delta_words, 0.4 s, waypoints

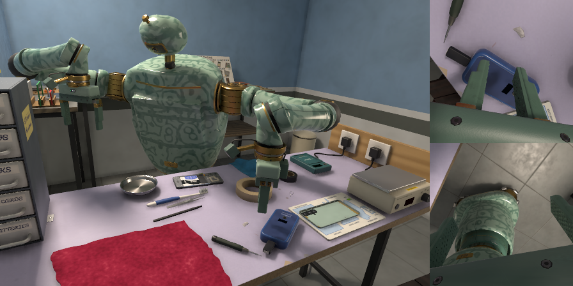R -407 244 796, -1 100 0, -96 -1 28, 110. L 130 338 530, 0 100 -1, 17 1 99, 30. Base. Camera 419, 2 34 94, 100 -5 0

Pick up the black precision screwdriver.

R right 0 tipaway 0 L left 100 up 1 near 39 cw 18 B500500500
